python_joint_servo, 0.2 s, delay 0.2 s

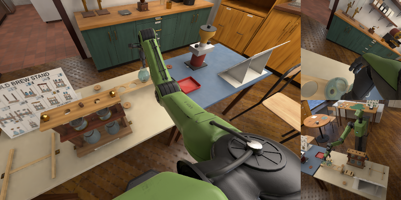R joints 58 10 60 -83 9, 733 -268 243, -1 0 -100, 96 -26 -1, 68, tips 15 5 125, 24 88 125, 7 88 125, -10 40 66. Torso joints 667. Base. Head -25 52. Camera 118 -32 685, 56 -26 -79, -42 -91 0
arm.servo_j([1.015, 0.170, 1.055, -1.450, 0.151])
arm.gripper.move(0.068)
arm.move_thumb(0.015, 0.005, 0.125)
arm.move_index(0.024, 0.088, 0.125)
arm.move_middle(0.007, 0.088, 0.125)
arm.move_ring(-0.010, 0.040, 0.066)
torso.move(0.667)
base.move(0.000, 0.000, 0.000)
head.move(-0.437, 0.909)

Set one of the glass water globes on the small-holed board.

arm.servo_j([0.995, 0.167, 0.985, -1.349, 0.152])
